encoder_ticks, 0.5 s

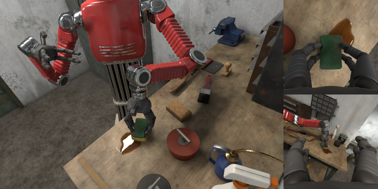R joints 17 26 21 143 89 -76 54, 401 -171 298, 52 85 -7, 80 -46 39, 126, tips 18 -74 147, 18 74 147, -18 74 147, -18 -74 147. L joints 63 27 -56 96 -127 97 -52, 590 122 49, 29 -8 -95, -27 -96 0, 46, tips 18 31 147, 18 -31 147, -18 -33 147, -18 34 147. Torso joints 452. Camera 1069 202 685, -73 -8 -68, 0 99 -12
2237,2338,2284,3674,3063,1188,2659,126,18,-74,147,18,74,147,-18,74,147,-18,-74,147,2765,2361,1416,3144,601,3147,1455,46,18,31,147,18,-31,147,-18,-33,147,-18,34,147,452

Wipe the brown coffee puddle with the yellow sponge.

2236,2338,2284,3675,3063,1188,2659,126,18,-74,147,18,74,147,-18,74,147,-18,-74,147,2740,2360,1418,3141,579,3130,1449,31,18,29,146,18,-27,147,-18,-29,146,-18,28,147,452
